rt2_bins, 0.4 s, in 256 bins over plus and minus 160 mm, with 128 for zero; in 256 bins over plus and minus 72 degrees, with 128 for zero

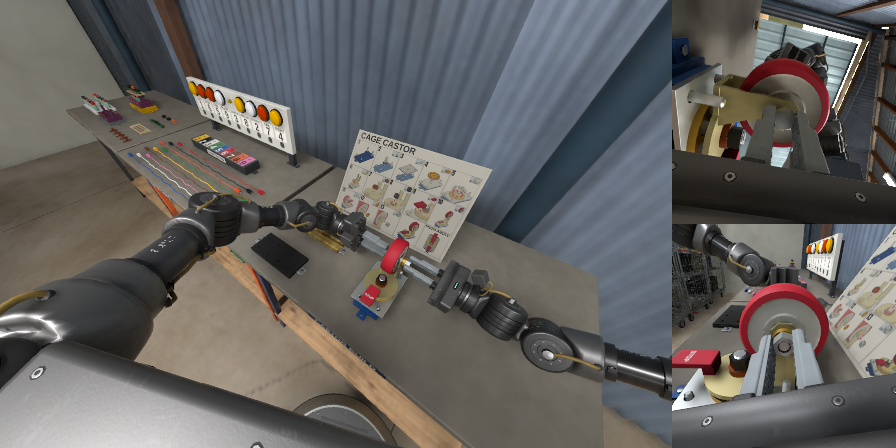R 489 -93 112, 43 90 0, 87 -42 27, 18. L 525 -18 111, -42 -91 0, -1 0 100, 18. Base. Camera 129 19 597, 68 16 -72, 23 -97 0

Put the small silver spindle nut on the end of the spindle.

0 128 129 127 135 143 128 226 128 128 127 120 110 128 233 128 128 128
